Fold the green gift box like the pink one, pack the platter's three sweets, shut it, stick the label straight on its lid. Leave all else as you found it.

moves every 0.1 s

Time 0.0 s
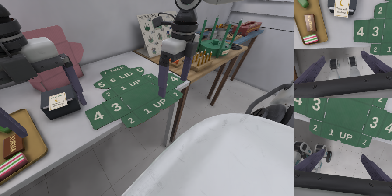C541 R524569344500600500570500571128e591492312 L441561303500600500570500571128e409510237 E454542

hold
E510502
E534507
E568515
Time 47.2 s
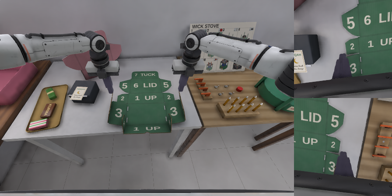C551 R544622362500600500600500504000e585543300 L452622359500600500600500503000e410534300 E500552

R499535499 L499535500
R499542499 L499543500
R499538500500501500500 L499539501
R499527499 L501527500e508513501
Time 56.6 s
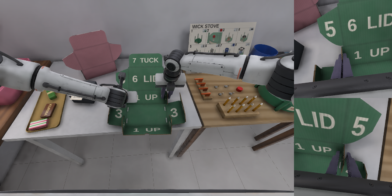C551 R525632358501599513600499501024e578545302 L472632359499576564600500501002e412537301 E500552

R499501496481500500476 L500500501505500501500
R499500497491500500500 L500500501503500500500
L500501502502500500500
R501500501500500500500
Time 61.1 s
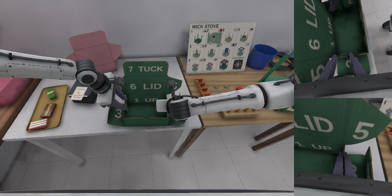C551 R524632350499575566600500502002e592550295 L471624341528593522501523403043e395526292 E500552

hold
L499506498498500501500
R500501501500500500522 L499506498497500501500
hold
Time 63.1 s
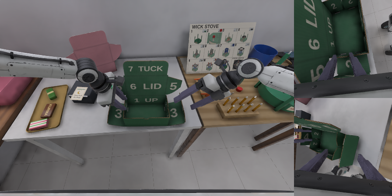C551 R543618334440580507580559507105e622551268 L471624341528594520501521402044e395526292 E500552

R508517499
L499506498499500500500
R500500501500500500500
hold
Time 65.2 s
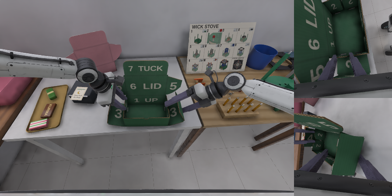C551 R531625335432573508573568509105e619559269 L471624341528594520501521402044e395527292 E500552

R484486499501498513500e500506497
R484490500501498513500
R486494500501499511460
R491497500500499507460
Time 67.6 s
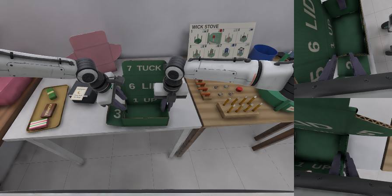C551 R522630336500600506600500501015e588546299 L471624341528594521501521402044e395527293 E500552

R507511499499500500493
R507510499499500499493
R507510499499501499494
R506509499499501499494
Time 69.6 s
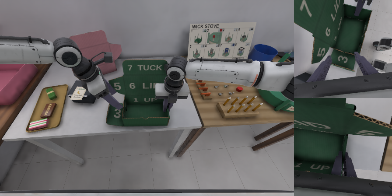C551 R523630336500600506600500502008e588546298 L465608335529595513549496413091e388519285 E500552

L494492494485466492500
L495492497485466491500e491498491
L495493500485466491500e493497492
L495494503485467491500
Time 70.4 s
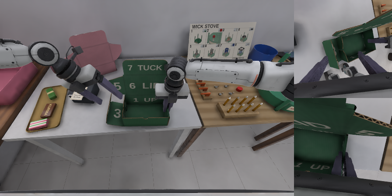C551 R523630336499600506600500502008e588546298 L459606334546588508588454490105e378524276 E500552

L480543498500499484500
L485530498502501490500
hold
L500501501
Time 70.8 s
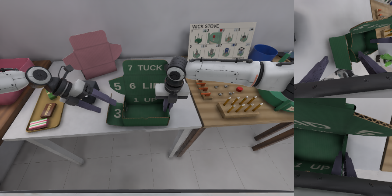C551 R524630336500600506600500501008e589546298 L453619333562578510578438494105e373536270 E500552

hold
L502502501
L507509502e505499508
L513518503
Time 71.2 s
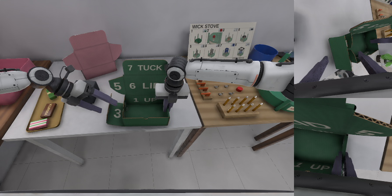C551 R524630336500600506600500501008e589546298 L454621333562578510579439494105e374536271 E500552

L515521504500499500500
L515520503
L515509502500499499500
L515497501500500496500
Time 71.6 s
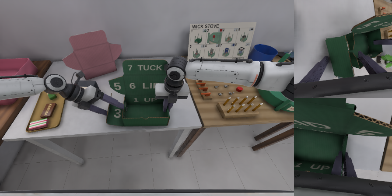C551 R523630336500600506600500501008e589546298 L461628334562578510578438494105e378539276 E500552

L514488500501501492500
L514483500501501489500
L516483500501502488500
L517487501502502487500
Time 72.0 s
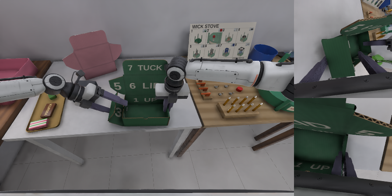C551 R524630336500600506600500501008e589546298 L467622334573568510569428492105e376543274 E500552

L516491501502501487500
L513494500501501489460
L509497500501501493460
L504500500500501497460
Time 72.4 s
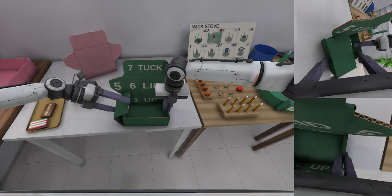C551 R524630336500600506600500501008e589546298 L472619334582556510557418489105e376549273 E500552

hold
L501501501500500500460
L501500501500500500460
hold
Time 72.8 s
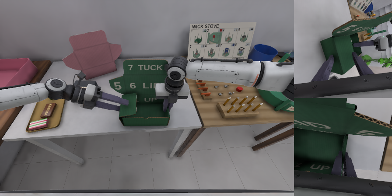C551 R524630336499600506600500501008e589546298 L472619334583555510556418489065e376550273 E500552

hold
hold
hold
L501500500
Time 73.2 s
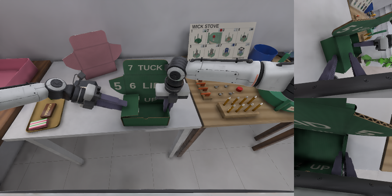C551 R524630336500600506600500501008e589546298 L472619334583555510556418489041e376550273 E500552

hold
L501501501500500502500
L504504502498498514500
L506506503496497526500
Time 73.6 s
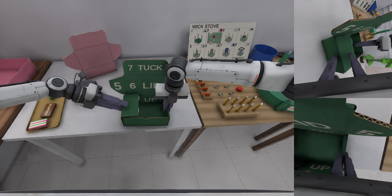C551 R524630336500600506600500501008e589546298 L473620334577563510563423491042e378546275 E500552

L506507504496497531500
L503510503496496532500
L501513503497496532500e549462537
L501516503497497532487e554481534
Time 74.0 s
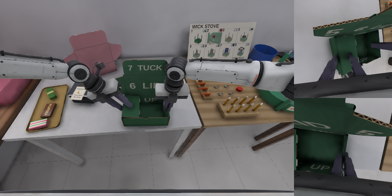C551 R524630336500600506600500501008e588546298 L474623335540591509592460498041e394525292 E500552

L500517503497498529500e553494529
L499515502497498525476e548500522
L497514500498498517500
L496511500499499508490
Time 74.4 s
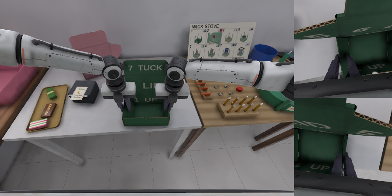C551 R524630336500600506600500501008e588546298 L473629336503600506600497502020e414524301 E500552

L498510500500500503490
L496511500
L495510499499500500500
L493506500499500500476
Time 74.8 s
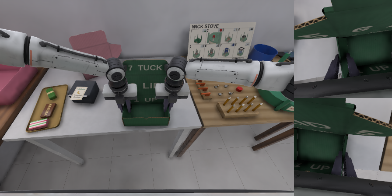C551 R524630336500600506600500501008e588546298 L473631336500600506600500502024e416524302 E500552

hold
L496504500
hold
hold
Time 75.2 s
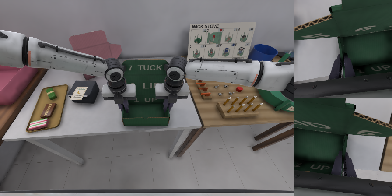C551 R524630336500600506600500501008e588546298 L471631336501600505600499501009e415525302 E500552

hold
hold
hold
hold
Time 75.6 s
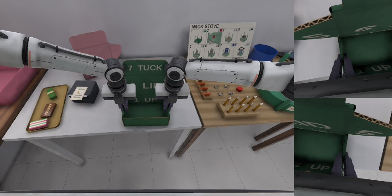C551 R524630336500600506600500501008e588546298 L471632336500600505600500501008e415525302 E500552

hold
hold
hold
hold
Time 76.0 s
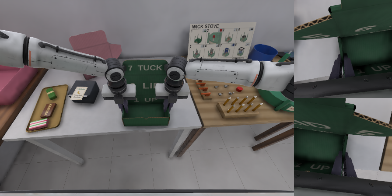C551 R524630336500600506600500501008e588546298 L471632336500600505600500501008e415525302 E500552

R501505500502497500528
R501503501505491500540 L498503500500499500500
R503500503510480498540
R504495505515470496540
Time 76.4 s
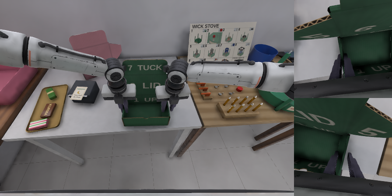C551 R524630336500599511599498511032e590545297 L471631335500600505600500502007e415525301 E500552

R503491507517463493530e512486496
R501490509518460489500e508484498
R496489509517460485500e499486502
R493489507516461483500e493488504
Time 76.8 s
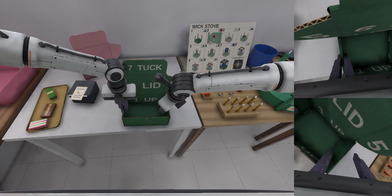C551 R524626340500592540572473564073e593539297 L471631336500600505600500502007e415525302 E500552

R491490504512465484500e493487504
R492493501508471484500e491488505
R496497500504477484500e488489506 L497503499
R501501500501481485500e488488505 L495503499e497500499
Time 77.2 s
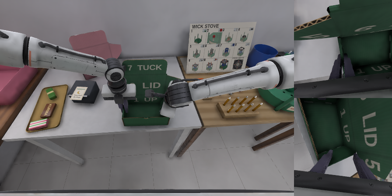C551 R521623341500586552527450583073e589534299 L471632335500600505600500502007e415525301 E500552

R503503500500488490500 L494503499
R505505500500495495500 L493503499
R506507500499498497500
R506509501
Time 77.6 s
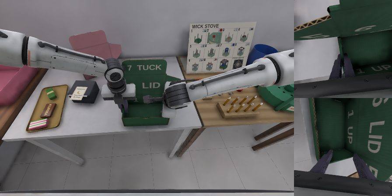C551 R520623341500585552511448585073e587532300 L471632335500600505600500502007e415524301 E500552

R506512501
R506514500
R506514500
R506516500
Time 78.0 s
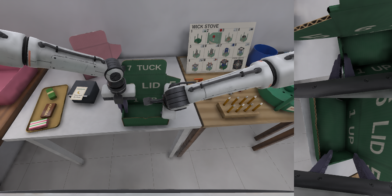C551 R520625341500585553510447584073e587534300 L471632336500600505600500502007e415525302 E500552

hold
hold
hold
hold
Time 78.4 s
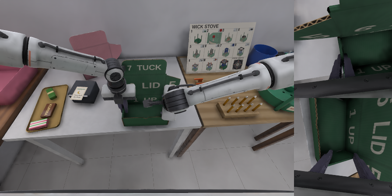C551 R520626342500584555509445583073e586535300 L471632336500600505600500503007e415525302 E500552

R506516499 L495501499503503500528e491500497
R506519499 L495498499506508501540e487503496
R506520499 L493496502511520503540e488494495
R507522499 L492493505516532505540e485489493
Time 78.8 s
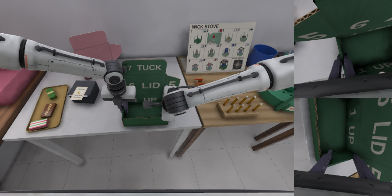C551 R520626342501583556509444582074e586535301 L470631336498599512599503490018e413525301 E500552

R507522499 L494490508518540508540e483497493
L498490511518542512533e488499495
L504490511516541515500e495499498
L508489510515540517500e503499501
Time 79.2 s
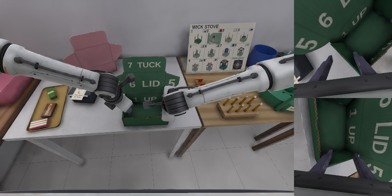C551 R520626342501582557509443582074e586535301 L469626339499592539574527439073e409523300 E500552

L509492507511535517500e504501502
L507494505507529517500e507501503
L503498503503524517500
L498501502500519516500e509496503
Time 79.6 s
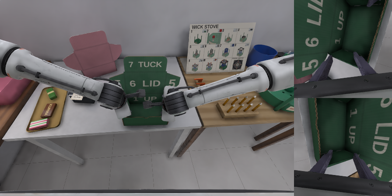C551 R520626342501582557510443582074e586536301 L473623340499586552530550419073e412523301 E500552

L495504502499512511500e502503501
L492506502499506506500e498506500
L491508502499502504500e498505500
L492509501
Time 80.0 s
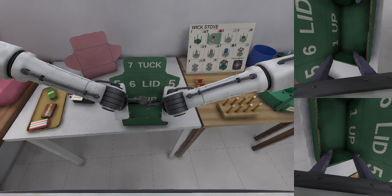C551 R520626342501582557510443582073e586536301 L474624340499585553515552416073e412526301 E500552

L492511501
L493512501
L493515501
L493516501
